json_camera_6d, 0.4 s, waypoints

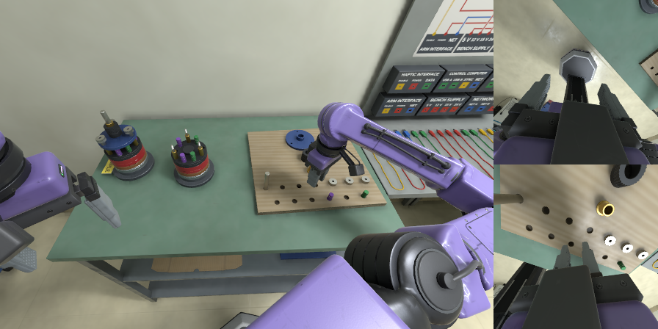R 203 42 630, -1 66 75, 77 -47 42, 26. L -239 98 294, 0 66 75, 82 -43 37, 94. Base. Head -34 49. Camera 592, 0 -66 -75
{"right": {"position": [0.203, 0.042, 0.630], "rotation": [-0.636, -0.584, 0.505, 0.772, -0.475, 0.422], "gripper": 0.026}, "left": {"position": [-0.239, 0.098, 0.294], "rotation": [-0.566, -0.618, 0.546, 0.825, -0.425, 0.373], "gripper": 0.094}, "base": [0.000, 0.000, 0.000], "head": [-0.600, 0.848]}

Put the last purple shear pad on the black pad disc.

{"right": {"position": [0.257, 0.066, 0.626], "rotation": [-0.601, -0.596, 0.532, 0.799, -0.450, 0.399], "gripper": 0.026}, "left": {"position": [-0.239, 0.098, 0.294], "rotation": [-0.566, -0.619, 0.545, 0.825, -0.425, 0.374], "gripper": 0.094}, "base": [0.000, 0.000, 0.000], "head": [-0.600, 0.848]}
